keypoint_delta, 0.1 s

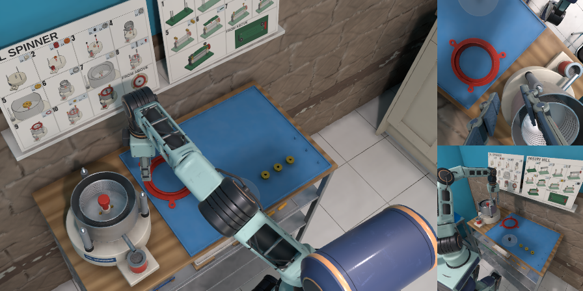R -128 1191 751, 0 100 0, 8 0 -100, 40. Base. Camera 1445, 5 82 57, 100 -6 0

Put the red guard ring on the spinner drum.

R546509530493500478507500521
